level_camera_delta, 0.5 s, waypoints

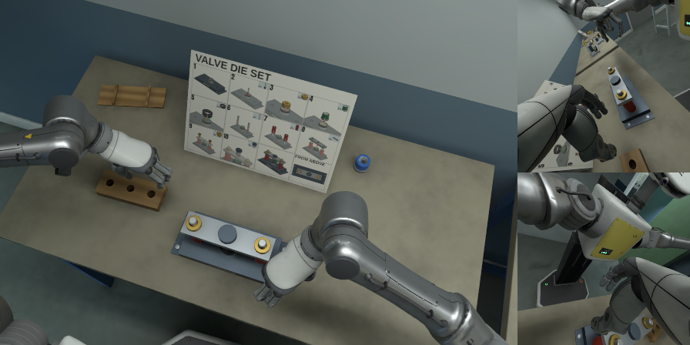R 51 914 167, 0 100 0, -85 0 -52, 59, tips 12 13 134, 26 89 135, 7 89 136, -11 44 71. L -265 943 414, 0 100 0, -99 0 15, 59, tips 12 -13 134, 25 -88 136, 7 -89 136, -11 -43 72. Base. Camera 1157, 0 91 41, 100 1 0

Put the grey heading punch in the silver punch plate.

done
